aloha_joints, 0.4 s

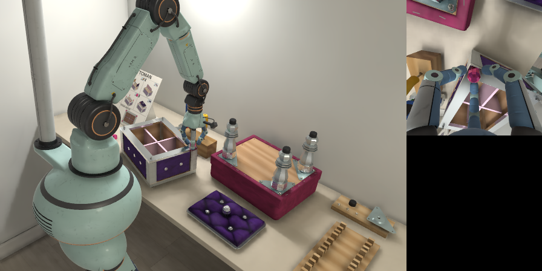R joints 4 30 122 0 25 -165, 410 -34 149, 0 -1 -100, -94 33 0, 34, tips 0 -25 146, 21 12 147, -22 12 147. Torso joints 321. Base. Camera -496 -825 903, 67 54 -51, 66 -75 6
[0.077, 0.523, 2.123, -0.003, 0.430, -2.875, 0.24, 0.000, -0.025, 0.146, 0.021, 0.012, 0.147, -0.022, 0.012, 0.147, 0.321, 0.000, 0.000, 0.000]

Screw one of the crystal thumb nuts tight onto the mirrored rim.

[0.074, 0.523, 2.120, -0.003, 0.432, -2.854, 0.15, 0.000, -0.020, 0.147, 0.016, 0.009, 0.147, -0.017, 0.009, 0.147, 0.321, 0.000, 0.000, 0.000]
